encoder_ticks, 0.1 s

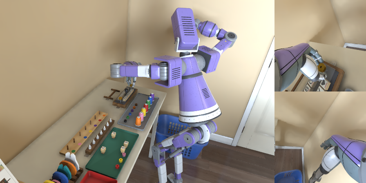R joints 31 111 19 113 101 -69 30, 452 -355 392, 0 0 -100, 100 0 0, 96, tips 15 -12 123, 21 106 124, 4 106 125, -13 107 122. L joints 105 42 -100 114 36 -71 86, 518 103 70, -1 0 -100, -100 -1 1, 33, tips 15 -23 125, 24 -70 125, 6 -71 125, -10 -40 66. Torso joints 412. Base. Camera -760 1061 893, 68 -55 -48, -59 -80 8
2403,3307,2267,3330,3192,1263,2389,96,15,-12,123,21,106,124,4,106,125,-13,107,122,3248,2524,910,3344,2463,1240,3023,33,15,-23,125,24,-70,125,6,-71,125,-10,-40,66,412,0,0,2048

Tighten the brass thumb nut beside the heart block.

2402,3306,2266,3330,3191,1264,2389,96,15,-12,123,21,106,124,4,106,125,-13,107,122,3211,2415,958,3286,2482,978,3303,33,15,-22,125,24,-70,125,6,-71,125,-10,-40,65,412,0,0,2048
